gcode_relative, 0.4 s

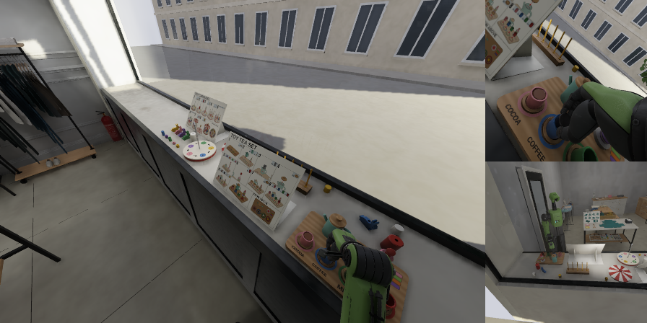R 452 -178 81, 0 0 -100, 100 -9 0, 25, tips 16 26 124, 23 66 125, 7 66 125, -10 43 55. Base. Camera 130 29 672, 73 26 -63, 34 -94 0

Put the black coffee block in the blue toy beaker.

G91 G1 X0.0 Y0.0 Z0.0 A0.0 B0.0 C0.0 S28.2
M100 (thumb) -1.2 -15.3 3.2
M100 (index) 0.9 8.4 2.2
M100 (middle) 0.2 8.4 2.5
